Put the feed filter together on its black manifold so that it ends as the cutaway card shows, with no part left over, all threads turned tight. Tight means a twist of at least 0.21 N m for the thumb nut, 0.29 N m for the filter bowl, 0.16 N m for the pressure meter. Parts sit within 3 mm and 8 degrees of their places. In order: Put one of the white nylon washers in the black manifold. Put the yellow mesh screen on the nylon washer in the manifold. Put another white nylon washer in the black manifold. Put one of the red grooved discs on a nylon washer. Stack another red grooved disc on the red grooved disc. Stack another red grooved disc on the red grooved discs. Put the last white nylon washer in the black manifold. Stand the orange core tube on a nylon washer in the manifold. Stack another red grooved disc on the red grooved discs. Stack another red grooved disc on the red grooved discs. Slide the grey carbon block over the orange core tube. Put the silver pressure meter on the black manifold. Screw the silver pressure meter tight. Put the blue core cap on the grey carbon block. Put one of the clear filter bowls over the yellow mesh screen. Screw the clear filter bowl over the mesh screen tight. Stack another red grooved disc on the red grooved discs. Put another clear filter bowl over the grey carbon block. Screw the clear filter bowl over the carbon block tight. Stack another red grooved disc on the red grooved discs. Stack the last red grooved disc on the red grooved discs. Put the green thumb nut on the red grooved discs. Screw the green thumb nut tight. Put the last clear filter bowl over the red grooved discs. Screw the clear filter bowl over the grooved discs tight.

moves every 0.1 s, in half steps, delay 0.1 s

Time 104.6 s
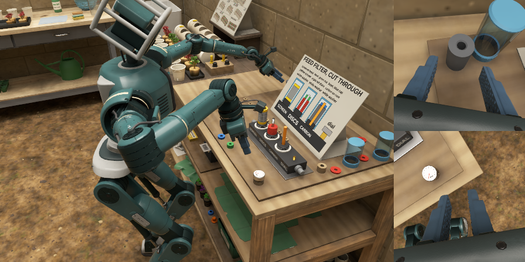C534 R530651450534594499497500400023e463606393 L603685646576565496493501400055e488632641

L529520495497482501500
L533524493498486499500
L527518498
L522518502
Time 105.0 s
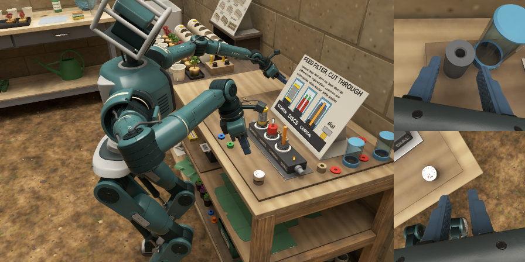C534 R530651450534594499497500400023e463606393 L609689645577564501502499400048e494634636

L523518501
L523520498
L522518500
L513510501
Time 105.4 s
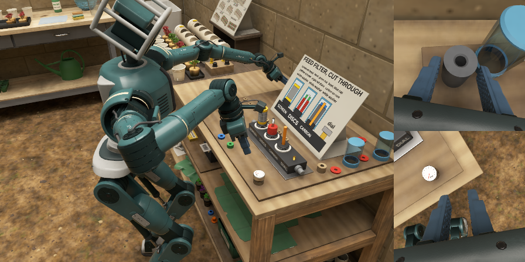C534 R530651450534594499497500400023e463606393 L613693645577564501502499400048e499639631

hold
L500500500500498500500
hold
hold
